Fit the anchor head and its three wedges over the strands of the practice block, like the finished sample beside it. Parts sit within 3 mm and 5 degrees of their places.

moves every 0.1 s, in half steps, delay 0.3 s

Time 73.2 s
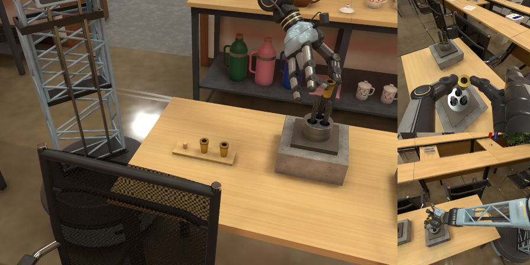C537 R583628479548559435421497439023t500476675i530603674m500522678r470600675e492516595

hold
R498498501
hold
hold
R499508503499498503500
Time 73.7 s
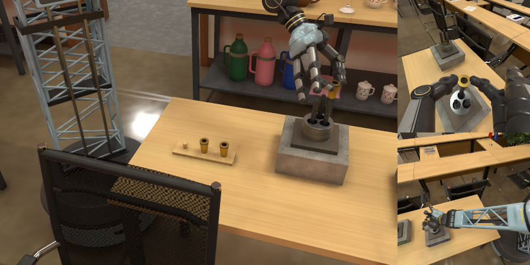C537 R585629479548559435421498439023t500476675i530603674m500522678r470600675e493519595

R497516505
R497522503
R498522501
R498524501
R500530500
R498544501
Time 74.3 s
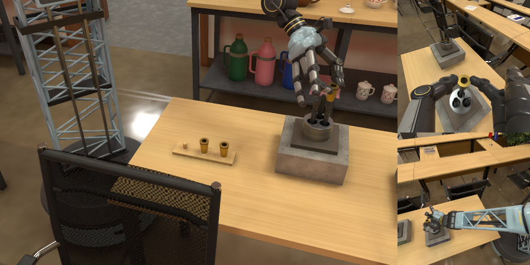C537 R585632479548559435421496438023t500476675i530603674m500522678r470600675e494520595

R497560499
R499568498e513554496
R497570499e513558496
R497566499e510554499
R497558499e509548495
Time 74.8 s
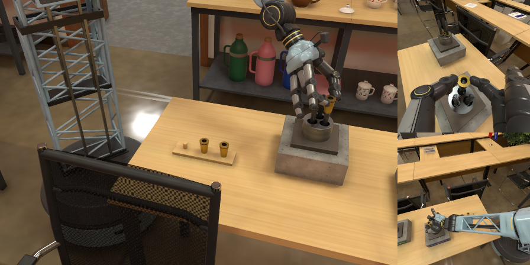C537 R585644479548559435421496438023t500476675i530603674m500522678r470600675e496528594

R497544499e506536494
R497528499e504526499
R497512499e502512499
R498504501e499500498
Re501500496
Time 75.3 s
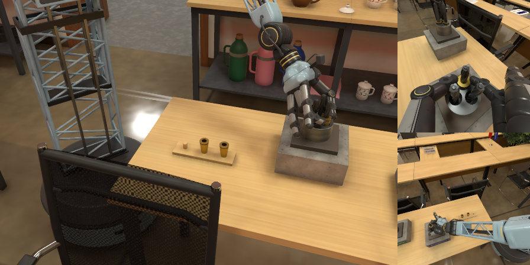C537 R585659479548559435421496438023t500476675i530603674m500522678r470600675e499541593

R497502499e501504502
Re499502504
hold
Rt500511497i500504498m500483494
Rt500504499i500502499m500494498
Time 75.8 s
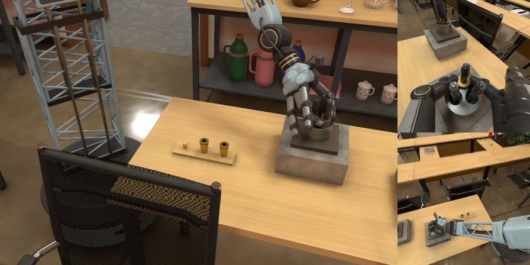C537 R585659479549559435422497438023t500476675i530603674m500522678r470600675e499542593

Rt500499500i500499500m500501500
Ri500498501
Rt500499500
Ri500497502m500501500
Rt500497500i500501500m500503500r500503498
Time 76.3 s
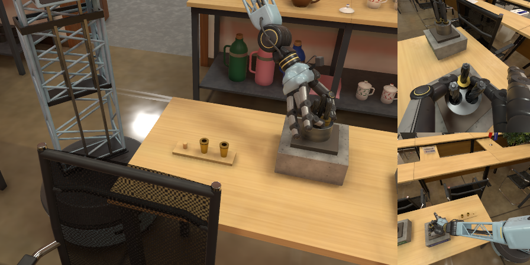C537 R585659479549559435421497438026t500475676i530603673m500523678r470600675e499542593

Rt500495500i500509494m500505500r500510494
Rt500495500i500515490r500514491
Rt500496500i500511492r500515490
Rt500499500i500515488r500513490
Rr500510492
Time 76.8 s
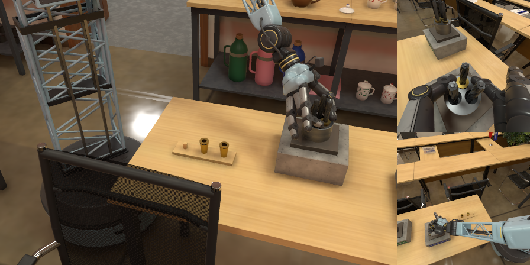C537 R585660479548559435421496438034t500471676i530605672m500527678r470606671e499543593

Ri500511491r500507494
hold
Ri500507494r500502498
R500496500t500499500m500502500
R500474500t500497500i500505496m500504500
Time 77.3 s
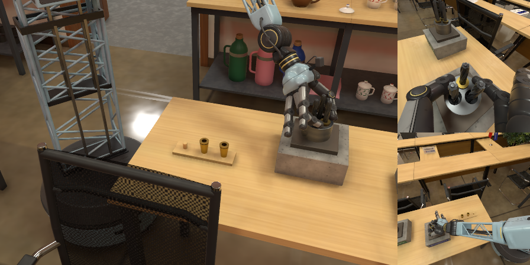C537 R585660479548559435421496438037t500468676i530618663m500529678r470623659e499543593

R498446501
R496414499500498500500
R487398500e479404498
R471400501500496500500e470392493
R449416506502492499500e463386482
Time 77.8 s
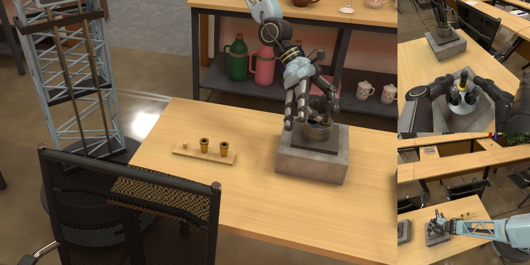C537 R585652479549559435422496438043t500466676i530624658m500532678r470624657e498538594

R424456505501488497500e461396458
R404498503499486498500e464416438
R396536504499486498500e472448431
R401552504502484499500e480474431
R403562506502484499500e489496432
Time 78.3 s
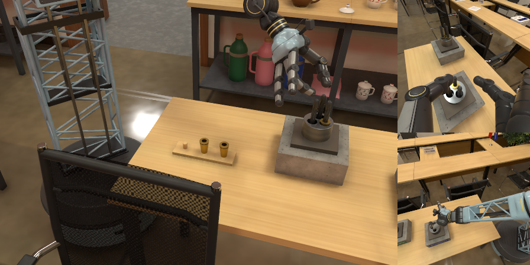C537 R573633481554558439426497433044t500465676i530625657m500533678r470624657e490511590

R406566501499486498500
R408570500501486497500
R408574500502484499500
R407572498502484499500e503542438
R410572499501484497500e507554443
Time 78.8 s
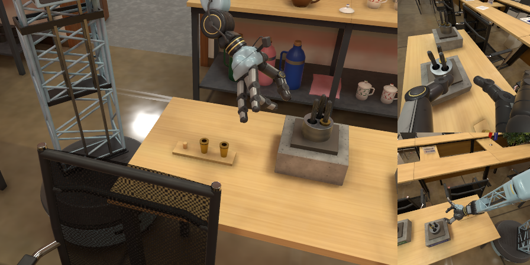C537 R546649483563557447437498423044t500465676i530625657m500533678r470624657e486507571

R412574501501484497500e508566439
R414574500501482497500e505570436
R422568498499484498500e505574444
R432560498499486498500
R452544501499490498500
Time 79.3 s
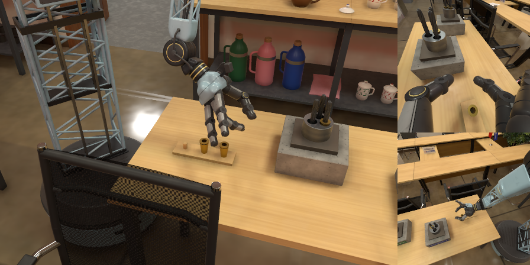C537 R525666484569557456447499415044t500465676i530625657m500533678r470624657e487517559

R466532500502494499500
R483516499
R494506500
hold
hold
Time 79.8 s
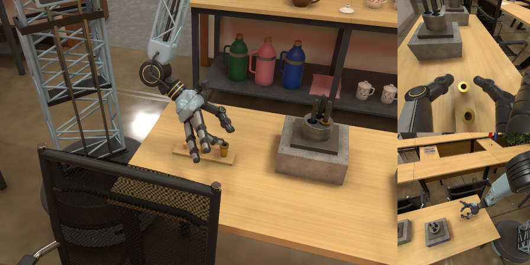C537 R512678484574556463455500411044t500465676i530625657m500533678r470624657e488532548

hold
R502518499t500501500m500499500
R501538497499498498500t500504499i500498502m500494499r500498502e507542496
R499544498t500502500i500500499m500499500r500501500
R498534501t500502499i500499500m500497499r500501500
R500516500t500499500i500501499m500501500
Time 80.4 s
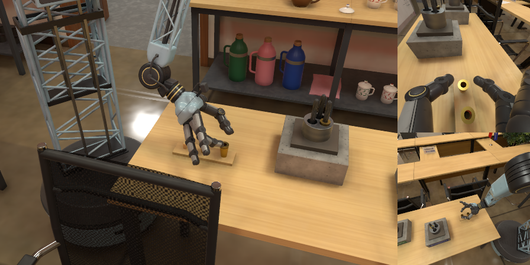C537 R512680484574556463455500411043t500466676i530625657m500532678r470624657e488534546

R498506501i500503497
Rt500499501i500503497
Ri500505496
hold
Ri500505496
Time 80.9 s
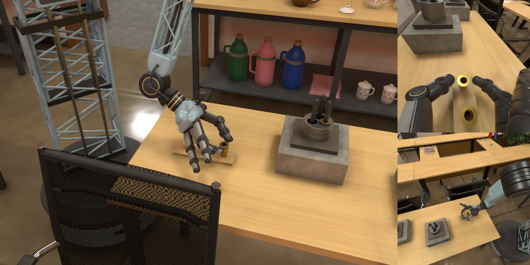C537 R512686484575556463456500410040t500467676i530621661m500530678r470624657e488541545

Ri500503497
Ri500501499
Rt500503500m500499501
R499502498t500506500m500496501
R499504498
Rt500506500m500494500
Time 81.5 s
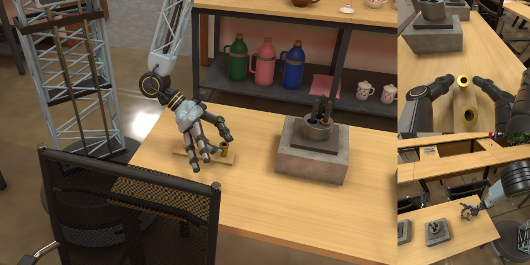C537 R512686484575556463456500410040t500467676i530624657m500530678r470624657e488541545

Rt500506500m500494500
Rt500506500m500494500
Rt500501499m500498499
Rt500506497i500498502m500490496r500498502
Rt500511496i500494505m500482493r500493506
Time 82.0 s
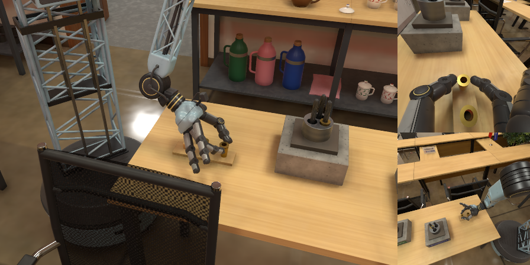C537 R512687484575556463456500410028t500474676i530625657m500524679r470624657e488542545

Rt500515495i500493506m500477491r500493506
Ri500492506r500492506
Rt500514495i500492506r500492506
Ri500492506r500492506
Ri500492505r500492505
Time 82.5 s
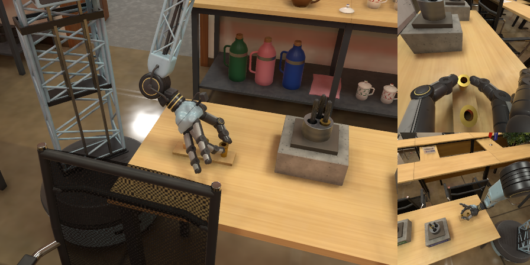C537 R512687484575556463456500410023t500476676i530620661m500522678r470619661e488542545

Ri500492505r500492505
R498496501i500492505r500492505
R498480501i500492505r500492505
R500464500i500493504r500492504e499466511
R500462500
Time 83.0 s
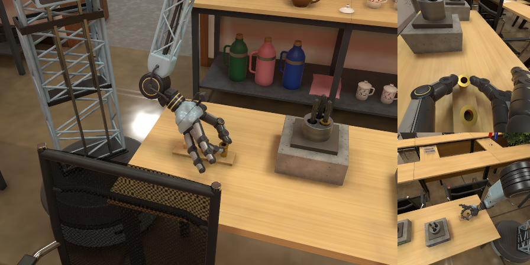C537 R512687484575556463456500410023t500476675i530607670m500522678r470607670e488542545

R500470500
Rr500497501
R498494501
hold
R500498500
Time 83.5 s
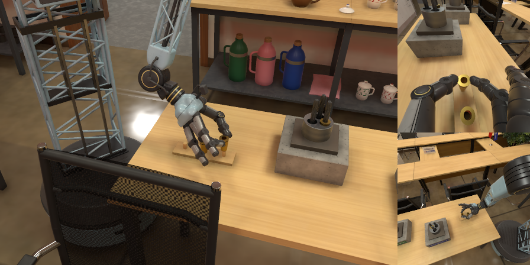C537 R512680484575556463456500410023t500476675i530599675m500522678r470597675e488535546

hold
hold
R516482499500496500500
R537462499498490501500
R558440496498482501500e492446513
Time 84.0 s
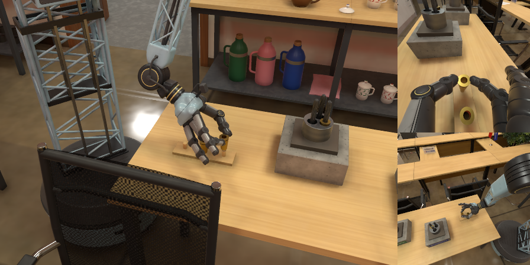C537 R512679484575556463456500410023t500476675i530599675m500522678r470595676e488534546

R566432496501478502500e490440516
R574424495501476502500e485436513
R574424495499476503500e482436508
R574424495498476501500e481444506
R575422493498478501500e482450504
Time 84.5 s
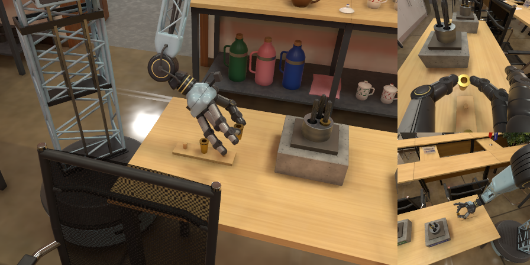C537 R524667483578556473468499405023t500476675i530599675m500522678r470595676e486525548

R575424493500478500500e482454504
R576424495500476500500e481458500
R576428495500476500500e483468499
R580428494498476501500e487474498
R582434495498476501500e492486496
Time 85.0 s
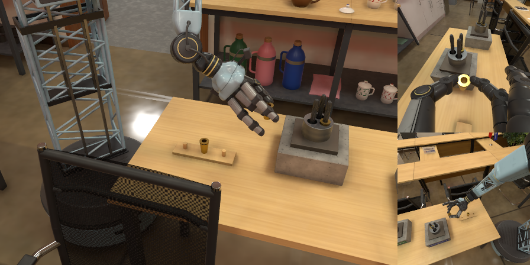C537 R544648482582557489488498401023t500476675i530599675m500522678r470595676e482511550

R584442494498478501500e496496495
R580458495500482500500e502512493
R572472496500484500500e506520492
R554486498499488498500
R535494499499492498500
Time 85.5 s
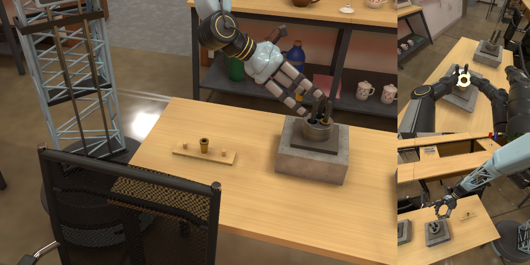C537 R565632481582558505509497400023t500476675i530599675m500522678r470595676e479506549

R515500500
hold
R500498500
hold
R500498500
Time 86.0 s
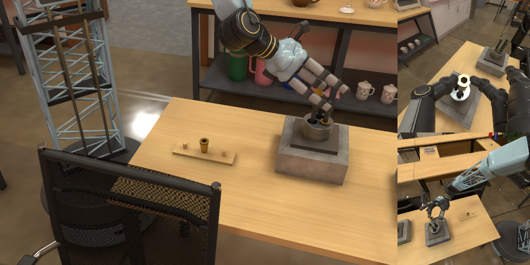C537 R576629480581558512517497401023t500476675i530599675m500522678r470595676e480511547

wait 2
R497506505500498500500
R497512509500496500500
R498518507500496500500
R499520503
R498522501
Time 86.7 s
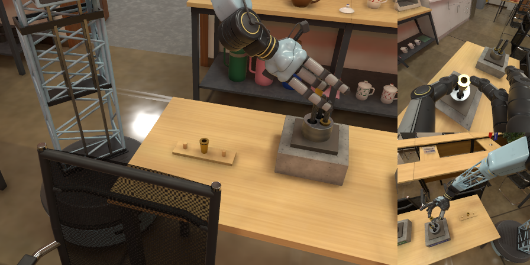C537 R576630481581557513517497402023t500476675i530599675m500522678r470595676e480511547

R498524501
R498528501
R500534500
R500548500e511536494
R498560501e514548491
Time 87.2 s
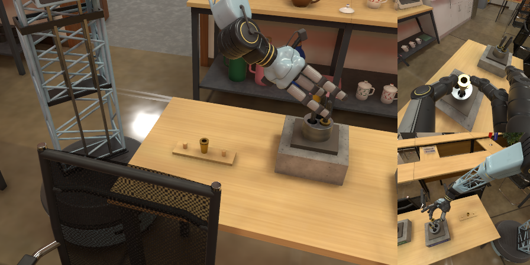C537 R575636482581557514519497402023t500476675i530599675m500522678r470595676e481514546

R498566501e513552489
R498566501
R498560501
R498552501
R496538501
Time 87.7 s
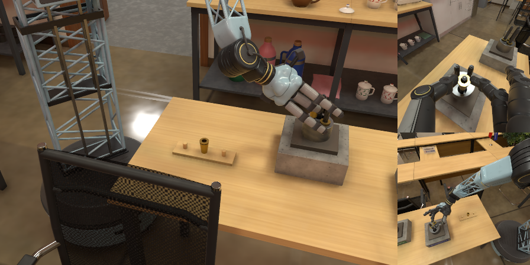C537 R576650482581557514519497402023t500476675i530599675m500523678r470595676e484524544

R496524501
R498510501
hold
hold
Rt500506498m500488496
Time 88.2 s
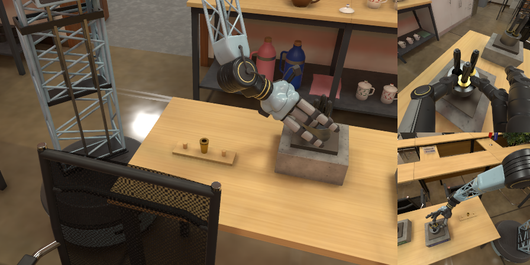C537 R576660482581557514519497402023t500477675i530599675m500523678r470595676e485534541

Rt500499500m500499500
Rm500501500
Rt500499500
Rt500498500m500500499
hold
Rt500493500i500502499m500503499r500502499
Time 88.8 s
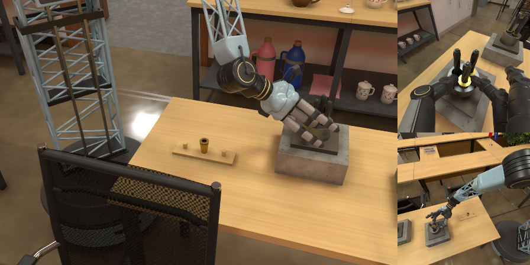C537 R576660482581557514518497402026t500476675i530599675m500526679r470595676e485534541

Rt500491501i500513492m500504500r500515492
Rt500490501i500516490r500517491
Rt500491502i500516490m500501500r500516490
Rt500492502i500514489r500515489
Rt500493502i500510492r500513490
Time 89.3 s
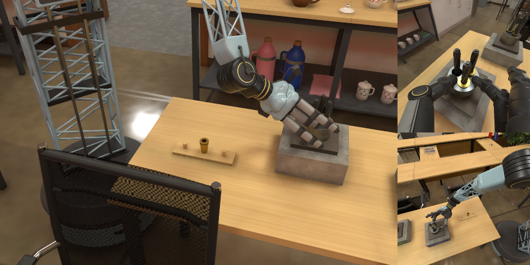C537 R576660482581557514518497402033t500473675i530606671m500529678r470603672e485534541

Ri500507494
hold
Rr500502498
R501490502t500491501m500504500
R501466502
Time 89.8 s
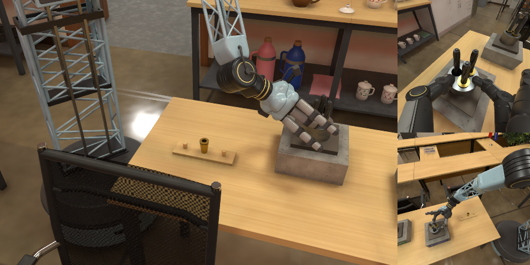C537 R575660482581557514518498402038t500468676i530624658m500529678r470623658e485534540

R482440504500508500500t500496500m500503500e495440525
R449430504500522500500t500502500e489408539
R421442508500532500500t500504499e487404544
R403466512500536500500e486416542
R394496510503536501500e491442538
R392518511503536501500t500502500e498468534
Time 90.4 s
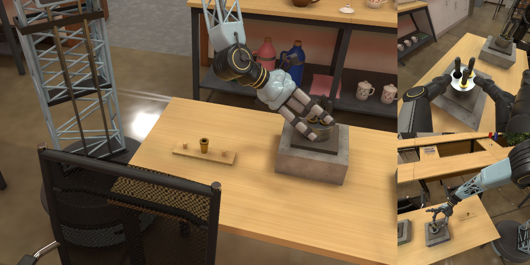C537 R571650482582557508512497401048t500461676i530624657m500533678r470624657e484522545

R395534512503536501500e508492531
R399546513500536500500t500501500
R403554512500536500500
R406562513500536500500e522536522
R407562513502536499500e527548525
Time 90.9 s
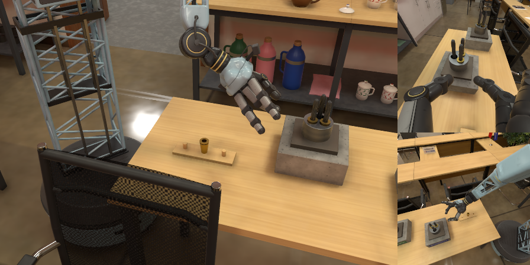C537 R545649485580557482479499402045t500465676i530624657m500533678r470625657e482509554

R408564514502536499500
R410564514500536500500
R407564513500536500500e524558517
R414556513500534500500e519556515
R422548512500530500500e517548514
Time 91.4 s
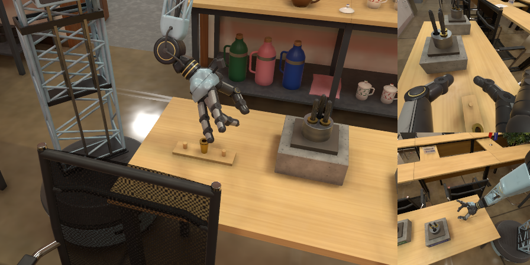C537 R521663488571557459450500413044t500465676i530624657m500533678r470625657e488518560

R438538509500524500500
R456526506500518500500
R476516503500512500500
hold
R496502501
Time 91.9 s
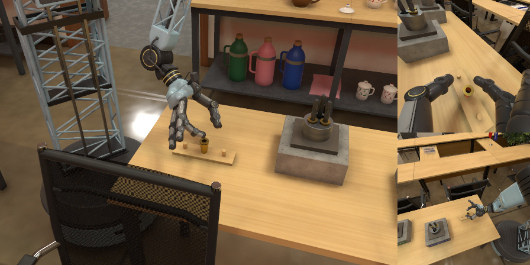C537 R499677490557557441428500431044t500465676i530624657m500533678r470625657e493532562

hold
hold
hold
R502518493t500501500m500499500
R503536489t500504500i500498502m500494499r500498502e506538492
R501542489t500501500i500500499m500499500r500500501
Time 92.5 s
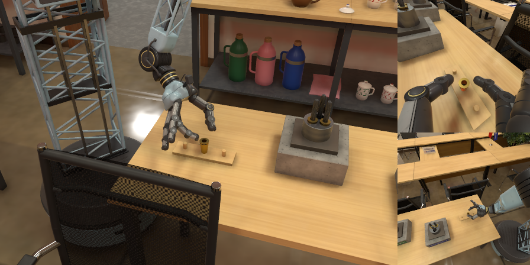C537 R496678490554557439425500434044t500465676i530624657m500533678r470625657e493532562

R499532496t500502500i500499500m500497500
R500516500t500500501i500501499m500501500
Rt500500501
Rt500499500m500501500
Rt500500499
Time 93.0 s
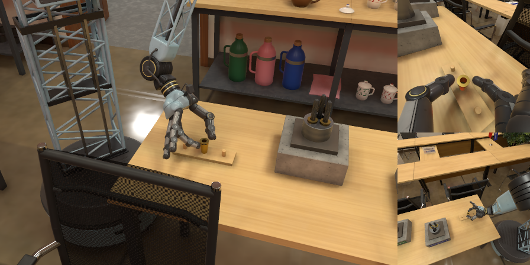C537 R497686489554557439425500434039t500467676i530623658m500530678r470624657e494540560

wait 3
R498502501t500503500m500497500
Rt500504500m500496500
R499502498m500496500
R499500498t500504500m500496500
Rt500504500m500496500
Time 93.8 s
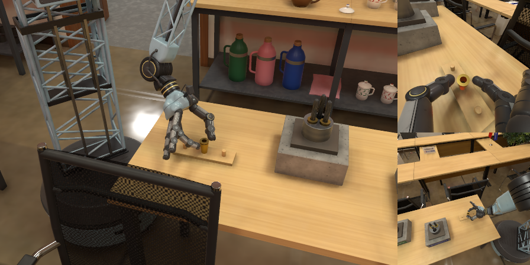C537 R497687489554557439425500434038t500468675i530624657m500529678r470624657e494540560

Rt500504500m500496500
Rt500504500m500496500
Rt500499500m500499500
Rt500505498i500497502m500492497r500497502
Rt500510497i500493506m500484494r500494505
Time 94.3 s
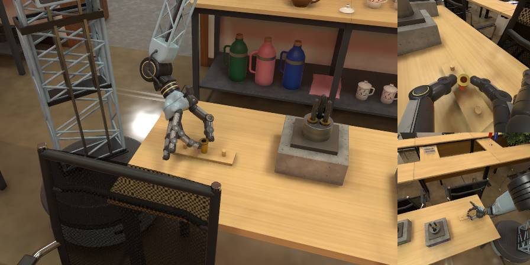C537 R496687489554557439425500434027t500473676i530624657m500524678r470624657e494541560

Rt500514495i500492506m500479492r500493506
Ri500492506r500492506
Rt500514496i500492506r500492506
Ri500492505r500492506
R500496500i500492505r500492505
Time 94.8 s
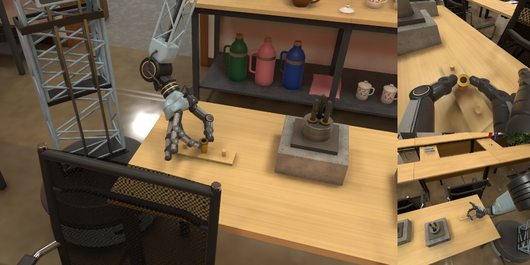C537 R496687489554557439425500434024t500475675i530617663m500521677r470618662e494541560

R500480500i500492505r500492505
R500464500t500513495i500492505r500492505e497468509
R498462501i500492505r500492505
R501470502i500491504
R500484500
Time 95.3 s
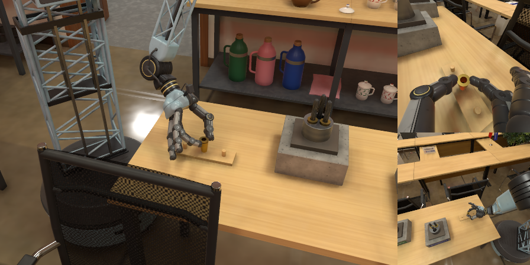C537 R496683489554557438425500434024t500475675i530604671m500522677r470605672e493537561

hold
hold
hold
hold
R522484503500504500500
R548466506500512500500e498456540
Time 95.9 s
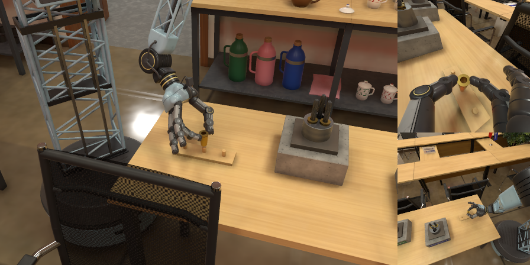C537 R497679489554557439425500434024t500475675i530595676m500522677r470599675e493533561

R576450507500518500500e497438562
R588442508498522501500e496434575
R597436507500526500500e495436583
R595436510501526502500e495446590
R594436512501526502500e495460598
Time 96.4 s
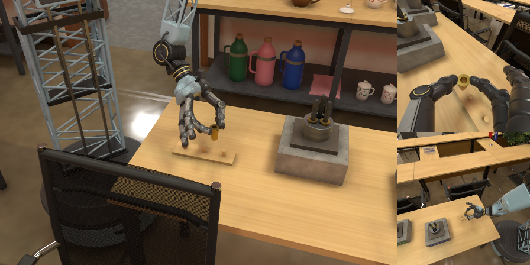C537 R510671489547557433418500442024t500475675i530595676m500522677r470599675e492522572

R592438511501524502500e499480603
R581448510501520502500
R566460509500516500500
R552466506500514500500
R549466503498514501500
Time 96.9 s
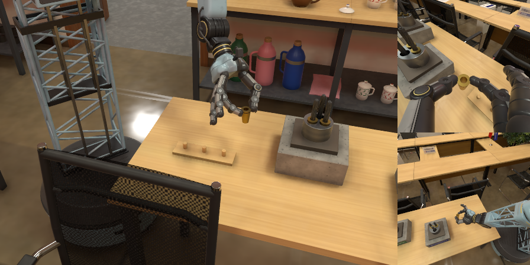C537 R531656490533557425409499459024t500475675i530595676m500522677r470599675e491514590

R548468506498512501500e502522558
R546472506500510500500e499502515
R542470501500510500500e495478472
R539470498500512500500e493466446
R551468501500514500500e492466429
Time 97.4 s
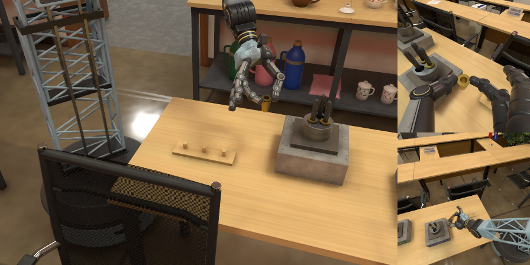C537 R544648492523557422404499471024t500475675i530595676m500522677r470599675e492518608

R570458501500518500500e493476425
R586450500501520502500e497492423
R594450499501522502500e504516432
R595456495500522500500e511538442
R588468493502520499500e518556450
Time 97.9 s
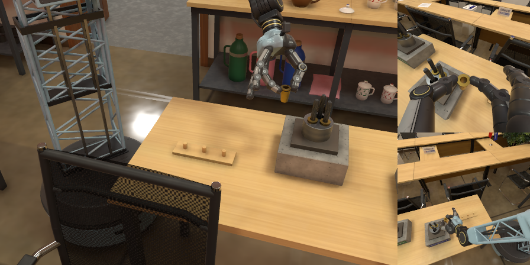C537 R559639492513557419401498484024t500475675i530595676m500522677r470599675e490511595

R577480490502516499500e519566460
R556490491500510500500
R536496493
R516496497499502498500
R504496499499500498500
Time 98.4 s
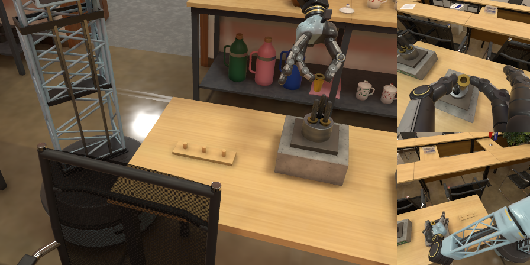C537 R581630491497558419400497502024t500475675i530595676m500522677r470599675e493522580

R500498500
hold
hold
hold
hold
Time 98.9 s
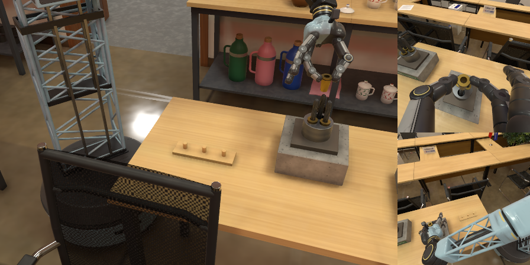C537 R584630490496558419400497503024t500475675i530595676m500522677r470599675e495527578

R500502494500498500500
R502508487
R500516487503498501500
R500522494
R497526499
R498530501
